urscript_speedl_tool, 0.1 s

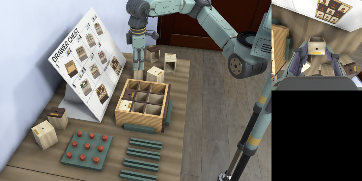R 9 639 936, 0 100 0, -10 0 99, 51. Base. Camera 720, 0 65 76, 100 0 0

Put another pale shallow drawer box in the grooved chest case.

speedl(in_tool([0.000, 0.000, -0.100, 0.00, 0.00, 0.00]), a=5)
rq_move(167)
set_base([0.000, 0.000, 0.00])
